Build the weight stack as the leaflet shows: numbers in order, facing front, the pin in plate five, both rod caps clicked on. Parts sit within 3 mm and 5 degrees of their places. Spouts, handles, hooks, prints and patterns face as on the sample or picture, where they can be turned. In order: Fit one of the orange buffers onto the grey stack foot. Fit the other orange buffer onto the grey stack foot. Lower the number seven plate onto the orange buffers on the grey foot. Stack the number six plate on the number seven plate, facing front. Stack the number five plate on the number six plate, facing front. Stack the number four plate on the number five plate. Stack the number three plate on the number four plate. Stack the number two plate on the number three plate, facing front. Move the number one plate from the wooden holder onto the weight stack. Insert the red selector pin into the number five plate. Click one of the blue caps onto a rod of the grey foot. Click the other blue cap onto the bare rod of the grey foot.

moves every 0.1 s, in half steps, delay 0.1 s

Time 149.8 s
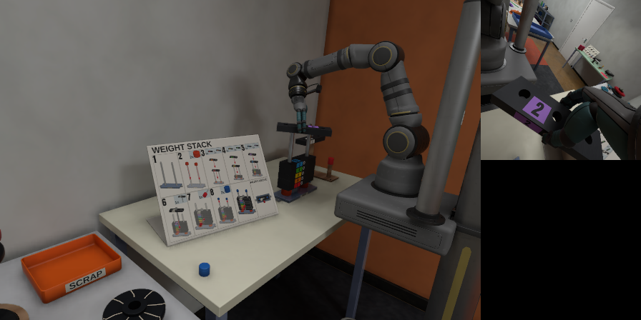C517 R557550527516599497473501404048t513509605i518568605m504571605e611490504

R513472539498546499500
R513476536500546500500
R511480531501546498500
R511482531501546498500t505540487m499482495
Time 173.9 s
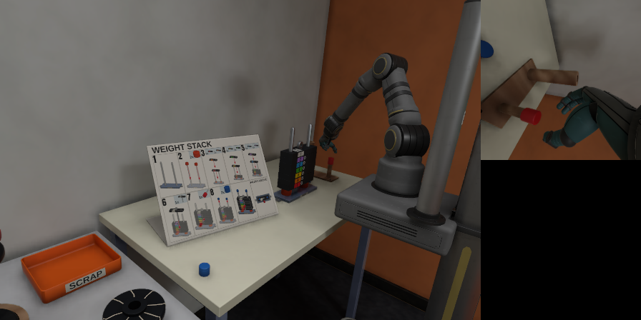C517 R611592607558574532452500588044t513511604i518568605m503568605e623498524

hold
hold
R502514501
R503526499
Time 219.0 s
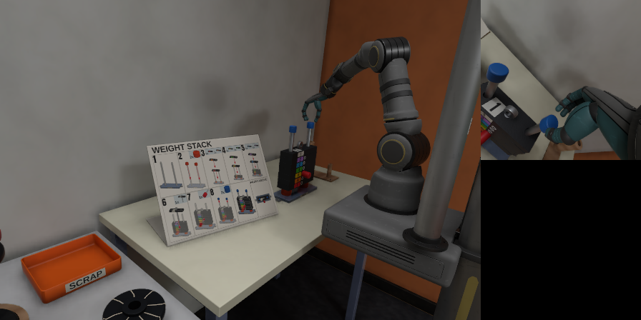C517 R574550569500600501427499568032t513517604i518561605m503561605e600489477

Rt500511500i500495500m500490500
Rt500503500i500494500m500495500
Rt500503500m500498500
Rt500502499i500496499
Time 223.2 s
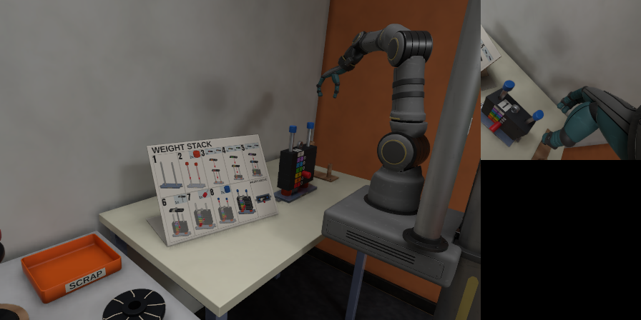C517 R585523560500600500427500568050t513508605i517570606m503571605e607485466

hold
hold
hold
hold
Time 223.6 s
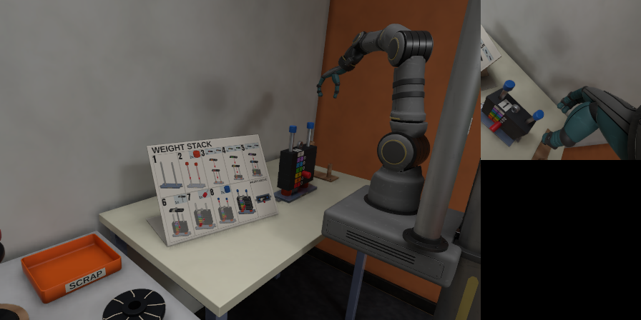C517 R585523559500600500427500568050t513508605i517570606m503571605e607485466

done
